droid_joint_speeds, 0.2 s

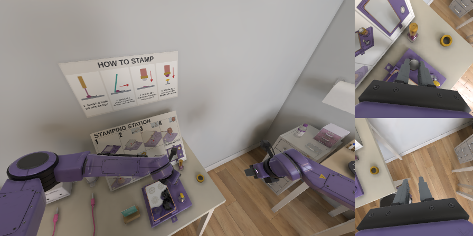R joints 93 93 78 132 52 74 11, 443 -329 918, 40 9 -91, 21 -98 0, 27. L joints 86 32 75 114 41 73 34, 461 15 846, 31 -22 -93, -58 -82 0, 24. Torso joints 736. Base. Camera 136 -1 1465, 78 -1 -62, -1 -100 0

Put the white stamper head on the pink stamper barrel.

[0.00, 0.01, 0.00, 0.01, 0.00, 0.00, 0.00, 0.71, 0.03, 0.02, 0.01, 0.05, 0.01, 0.03, 0.00, 0.76, 0.000, 0.000, 0.000, 0.00]
